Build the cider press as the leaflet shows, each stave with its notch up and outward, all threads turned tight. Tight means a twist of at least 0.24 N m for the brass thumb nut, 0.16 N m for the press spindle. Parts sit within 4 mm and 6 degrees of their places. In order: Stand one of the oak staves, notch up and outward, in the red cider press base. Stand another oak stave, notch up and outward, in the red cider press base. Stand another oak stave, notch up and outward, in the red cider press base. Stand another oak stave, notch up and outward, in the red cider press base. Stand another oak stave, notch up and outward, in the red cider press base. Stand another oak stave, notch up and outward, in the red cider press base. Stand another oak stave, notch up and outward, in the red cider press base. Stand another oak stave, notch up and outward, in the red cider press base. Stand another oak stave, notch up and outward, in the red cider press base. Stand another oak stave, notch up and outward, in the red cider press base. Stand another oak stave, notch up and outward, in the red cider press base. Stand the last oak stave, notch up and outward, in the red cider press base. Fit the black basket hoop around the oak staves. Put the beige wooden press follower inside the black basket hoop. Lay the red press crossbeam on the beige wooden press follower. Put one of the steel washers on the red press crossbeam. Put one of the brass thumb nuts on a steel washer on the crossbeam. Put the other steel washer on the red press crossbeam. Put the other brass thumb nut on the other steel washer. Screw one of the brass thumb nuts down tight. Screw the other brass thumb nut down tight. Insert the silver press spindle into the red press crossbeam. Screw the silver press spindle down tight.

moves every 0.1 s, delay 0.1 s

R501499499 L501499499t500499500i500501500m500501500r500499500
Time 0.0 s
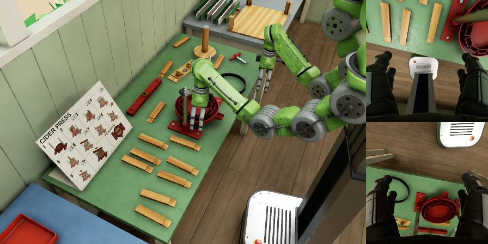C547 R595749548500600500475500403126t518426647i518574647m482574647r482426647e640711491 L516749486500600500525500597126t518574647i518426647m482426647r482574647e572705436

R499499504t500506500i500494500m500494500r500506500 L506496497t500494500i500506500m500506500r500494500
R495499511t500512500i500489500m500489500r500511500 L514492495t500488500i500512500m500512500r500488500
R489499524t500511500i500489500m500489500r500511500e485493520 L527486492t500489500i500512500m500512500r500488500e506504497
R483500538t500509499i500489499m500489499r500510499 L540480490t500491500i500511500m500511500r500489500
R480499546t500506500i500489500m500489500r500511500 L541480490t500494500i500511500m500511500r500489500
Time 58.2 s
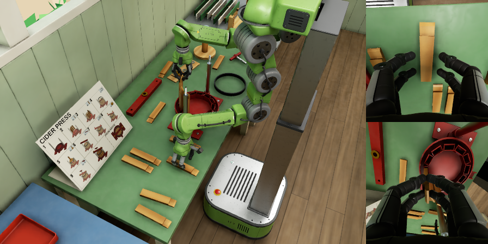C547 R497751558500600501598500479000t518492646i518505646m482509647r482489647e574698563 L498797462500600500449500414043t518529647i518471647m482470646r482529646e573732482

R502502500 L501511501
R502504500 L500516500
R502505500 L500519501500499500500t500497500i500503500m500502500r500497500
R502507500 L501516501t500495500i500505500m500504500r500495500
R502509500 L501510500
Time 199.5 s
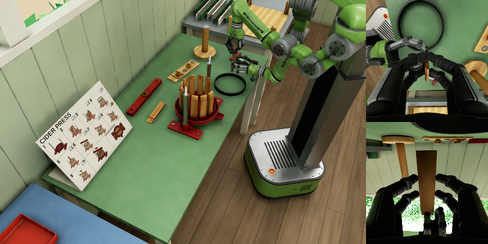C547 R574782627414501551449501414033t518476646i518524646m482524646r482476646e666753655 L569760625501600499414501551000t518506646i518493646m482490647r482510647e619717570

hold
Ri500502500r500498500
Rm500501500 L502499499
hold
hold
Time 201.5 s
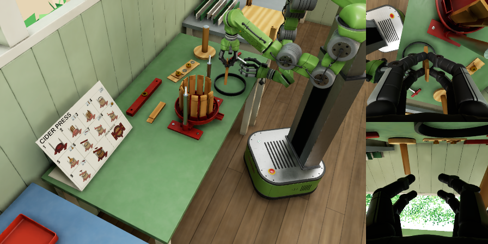C547 R586782620414501551449501414043t518471646i518529647m482529647r482471646e651753658 L555752583500600500400500507000t518506646i518493646m482490647r482510647e618715547

Re500501500 L474495445499481501500e490487479
L473498453500483500500
L477500465500487501500
L484501476499491501500
L490500486499494501500
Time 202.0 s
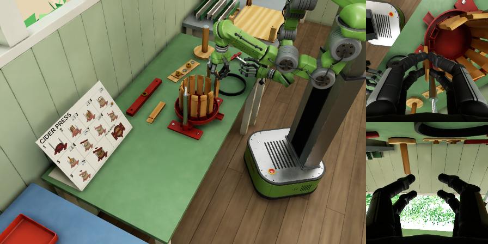C547 R586782620414501551449501414043t518471646i518529647m482529647r482471646e651754659 L541750556499600500403499475000t518506646i518493646m482490647r482510647e612711537

L494499491500497501500
L498499495
L500499498500499500500
hold
hold
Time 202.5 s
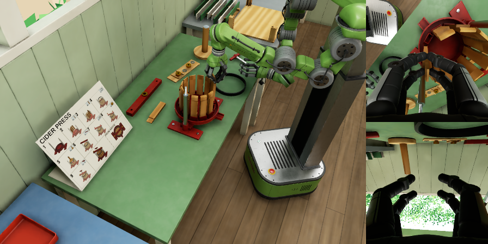C547 R586782620414501551449501414043t518471646i518529647m482529647r482471646e651754659 L537751552499600499405499469000t518506646i518493646m482490647r482510647e609712535

hold
hold
L502499499
hold
hold
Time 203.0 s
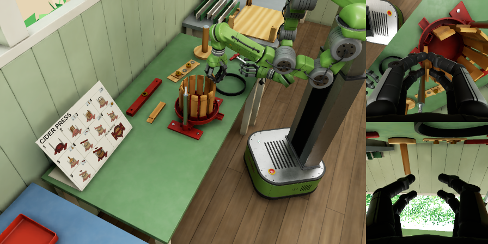C547 R586782620414501551449501414043t518471646i518529647m482529647r482471646e651754659 L537751552499600499405499469000t518506646i518493646m482490647r482510647e609712535

hold
hold
hold
hold
hold
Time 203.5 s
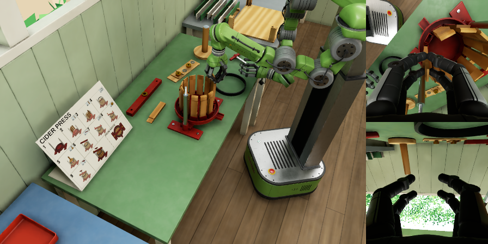C547 R586782620414501551449501414043t518471646i518529647m482529647r482471646e651754659 L537751552499600499405499469000t518506646i518493646m482490647r482510647e609712535

L501501500
L500502500
L500504500
L500506500
L500508500
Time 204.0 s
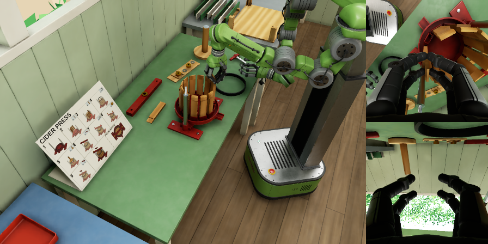C547 R586782620414501551449501414043t518471646i518529647m482529647r482471646e651754659 L537752552499600499405499469000t518506646i518493646m482490647r482510647e609712536

L501509499
L501508499
L501506499
hold
hold
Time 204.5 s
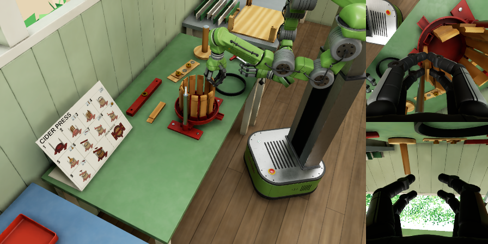C547 R586782620414501551449501414043t518471646i518529647m482529647r482471646e651754659 L537756552499600499405499469000t518506646i518493646m482490647r482510647e609716536

hold
hold
R501490499t500505500i500495500m500495500r500505500e501505505 L501502499
R501480499t500511500i500489500m500489500r500511500e501503507 L501505499
R501476500t500502499i500496499m500496499r500504499e501498507 L502509500
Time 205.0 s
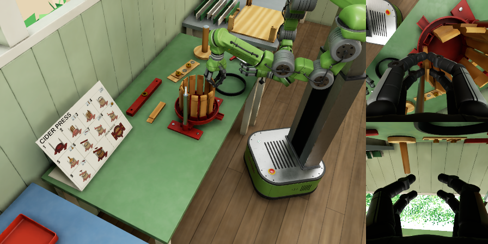C547 R586779620414501551449501414038t518473646i518527647m482527647r482473646e651754659 L537758552499600499405499469000t518506646i518493646m482490647r482510647e609716536

R502477500t500506499i500490498m500490498r500509498e501494505 L501510500
R502486500t500503500i500497500m500497500r500502500e500497502 L502510499
Rt500503501i500497501m500497501r500503501e501499500 L501504499m500506498
Rt500499501i500501501m500501501r500499501 Lt500501499i500500499m500503498r500497498
Rt500503499i500494499m500494499r500506499 L501498499t500508500i500493500m500496499r500503499
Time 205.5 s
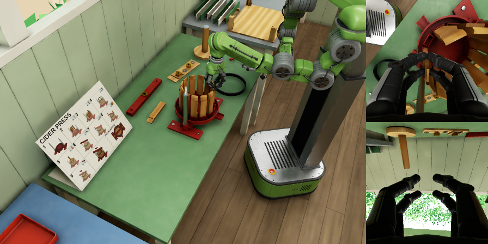C547 R586772620414501551449501414023t518480646i518519646m482519646r482480646e651753662 L537762552499600499405499469000t518506646i518493646m482490647r482510647e610720535

Rt500502500i500499500m500499500r500501500 L501492499t500511501i500489501m500492500r500508500
Rt500503499i500496499m500496499r500503499 L499486499t500510501m500492500r500508500
R501499499t500500501i500502501m500502501r500498501 L491478498
Rr500499501 L481472497m500498500r500502500
L468470495t500506500i500493500m500494500r500506500
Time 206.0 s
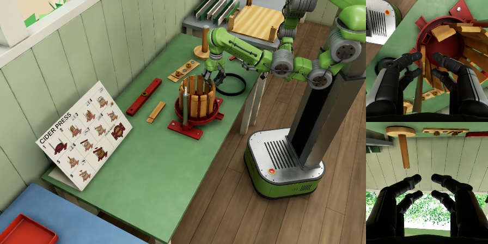C547 R586772620414501551449501414019t518482646i518517646m482516646r482482646e651753662 L534754551499600499405499469019t518518647i518483647m482482646r482518647e608716536

L460473493t500511500i500488500m500489500r500511500
Rm500501500 L465479493
L476486495
L489493497501500501500
L498496499t500501500
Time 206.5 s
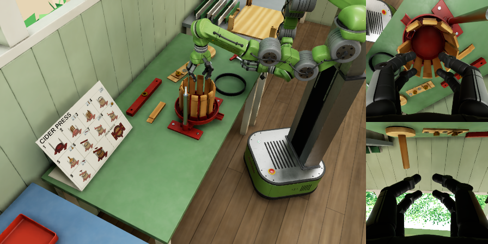C547 R585772620414501551449501414020t518482647i518518647m482518647r482482647e651753661 L517744549500600499405500469041t518529647i518471647m482471646r482529647e592701536

hold
hold
hold
hold
L501501499
